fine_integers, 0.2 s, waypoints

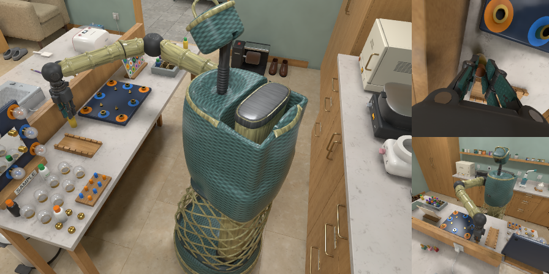R 742 309 88, 0 0 -100, -93 -38 0, 18. Base. Camera -458 755 1015, 43 -57 -70, -78 -63 2
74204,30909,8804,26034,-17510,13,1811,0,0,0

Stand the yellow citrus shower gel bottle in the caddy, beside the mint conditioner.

74228,30905,11779,26044,-17511,28,1228,-1,0,1
